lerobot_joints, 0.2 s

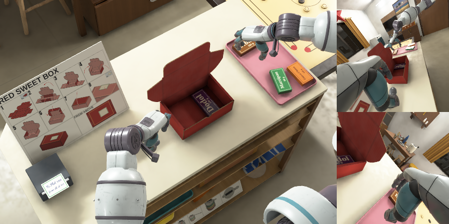R joints 91 57 -80 104 53 -54 30, 767 -266 105, 4 -11 -99, 93 37 0, 75, tips 21 11 153, 30 106 154, 5 106 154. L joints 47 60 -20 116 93 -67 -25, 606 260 191, 1 -20 -98, -50 85 -18, 16, tips 24 -33 133, 26 -84 136, 9 -54 93. Torso joints 487. Base. Camera -32 662 1627, 42 -29 -86, -55 -84 1
{"right_j1.pos": 90.7, "right_j2.pos": 57.4, "right_j3.pos": -79.8, "right_j4.pos": 103.7, "right_j5.pos": 53.5, "right_j6.pos": -54.5, "right_j7.pos": 30.1, "right_grip.pos": 63, "right_thumb_x.pos": 21.0, "right_thumb_y.pos": 10.5, "right_thumb_z.pos": 152.9, "right_index_x.pos": 30.1, "right_index_y.pos": 106.3, "right_index_z.pos": 154.3, "right_middle_x.pos": 5.5, "right_middle_y.pos": 106.0, "right_middle_z.pos": 154.4, "left_j1.pos": 47.2, "left_j2.pos": 60.2, "left_j3.pos": -20.2, "left_j4.pos": 115.6, "left_j5.pos": 92.8, "left_j6.pos": -67.1, "left_j7.pos": -25.5, "left_grip.pos": 13, "left_thumb_x.pos": 24.0, "left_thumb_y.pos": -33.1, "left_thumb_z.pos": 133.2, "left_index_x.pos": 25.6, "left_index_y.pos": -84.2, "left_index_z.pos": 135.6, "left_middle_x.pos": 8.6, "left_middle_y.pos": -54.0, "left_middle_z.pos": 92.7, "t1.pos": 486.8, "forward.pos": 0.0, "left.pos": 0.0, "turn_left.pos": 0.0}

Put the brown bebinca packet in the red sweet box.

{"right_j1.pos": 90.5, "right_j2.pos": 55.5, "right_j3.pos": -80.0, "right_j4.pos": 98.1, "right_j5.pos": 49.3, "right_j6.pos": -55.7, "right_j7.pos": 37.5, "right_grip.pos": 64, "right_thumb_x.pos": 21.1, "right_thumb_y.pos": 10.5, "right_thumb_z.pos": 152.9, "right_index_x.pos": 30.1, "right_index_y.pos": 106.5, "right_index_z.pos": 154.3, "right_middle_x.pos": 5.5, "right_middle_y.pos": 106.2, "right_middle_z.pos": 154.4, "left_j1.pos": 47.2, "left_j2.pos": 60.2, "left_j3.pos": -20.2, "left_j4.pos": 115.6, "left_j5.pos": 92.9, "left_j6.pos": -67.1, "left_j7.pos": -25.5, "left_grip.pos": 13, "left_thumb_x.pos": 23.9, "left_thumb_y.pos": -33.0, "left_thumb_z.pos": 133.2, "left_index_x.pos": 25.6, "left_index_y.pos": -83.8, "left_index_z.pos": 134.8, "left_middle_x.pos": 8.6, "left_middle_y.pos": -54.0, "left_middle_z.pos": 92.1, "t1.pos": 486.9, "forward.pos": 0.1, "left.pos": 0.0, "turn_left.pos": 0.0}
